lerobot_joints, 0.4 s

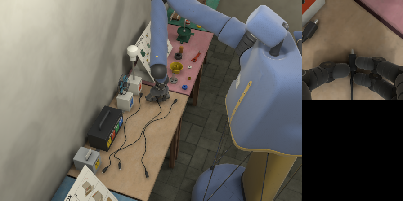R joints 107 35 -137 132 -72 -18 -15, 542 -312 8, 10 -31 -94, -95 -30 0, 6, tips 0 -16 159, 15 14 160, -15 12 160. Torso joints 688. Base. Camera 555 1101 1501, 1 -69 -73, -100 -2 0
{"j1.pos": 107.2, "j2.pos": 34.8, "j3.pos": -136.8, "j4.pos": 132.1, "j5.pos": -71.8, "j6.pos": -18.1, "j7.pos": -15.1, "grip.pos": 4, "thumb_x.pos": 0.0, "thumb_y.pos": -15.7, "thumb_z.pos": 158.6, "index_x.pos": 15.2, "index_y.pos": 13.6, "index_z.pos": 160.3, "middle_x.pos": -15.2, "middle_y.pos": 12.2, "middle_z.pos": 159.7, "t1.pos": 687.9, "forward.pos": 0.0, "left.pos": 0.0, "turn_left.pos": 0.0}

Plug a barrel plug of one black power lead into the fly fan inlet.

{"j1.pos": 107.9, "j2.pos": 34.7, "j3.pos": -136.5, "j4.pos": 132.6, "j5.pos": -72.4, "j6.pos": -17.4, "j7.pos": -14.8, "grip.pos": 0, "thumb_x.pos": 0.0, "thumb_y.pos": -12.2, "thumb_z.pos": 157.1, "index_x.pos": 15.2, "index_y.pos": 9.6, "index_z.pos": 159.1, "middle_x.pos": -15.2, "middle_y.pos": 10.0, "middle_z.pos": 159.0, "t1.pos": 687.8, "forward.pos": -0.1, "left.pos": -0.1, "turn_left.pos": 0.0}
